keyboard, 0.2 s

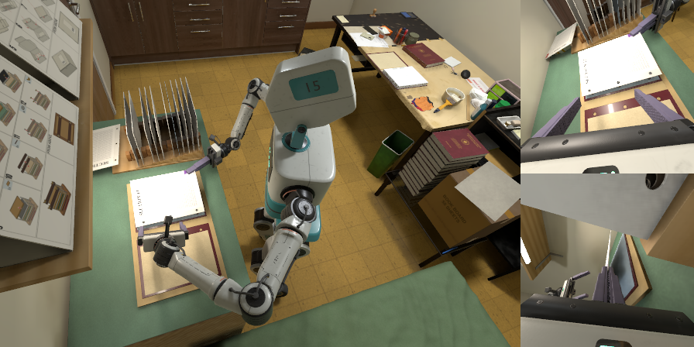R -199 1084 775, -72 5 -69, -4 99 12, 2. L -252 1029 470, -29 71 64, 95 16 26, 128. Base. Camera 1151, 9 80 59, 99 -12 0

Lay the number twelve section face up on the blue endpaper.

R> f2 x1
